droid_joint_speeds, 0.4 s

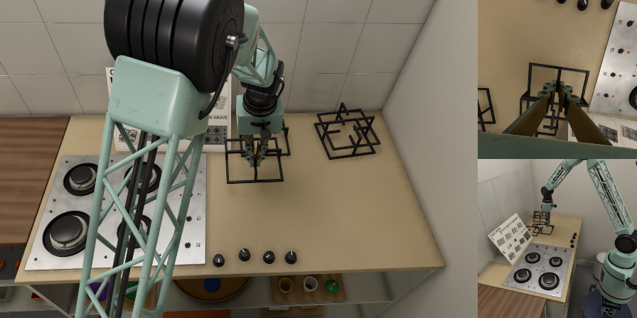R joints 24 32 106 -1 41 -25, 707 -299 134, 2 -2 -100, -3 100 -2, 7. Torso joints 101. Camera 29 -202 1005, 61 -4 -79, -3 -100 3

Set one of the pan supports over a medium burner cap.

[-0.35, -0.16, 0.32, -0.01, -0.17, 0.37, 1.00, 0.000]
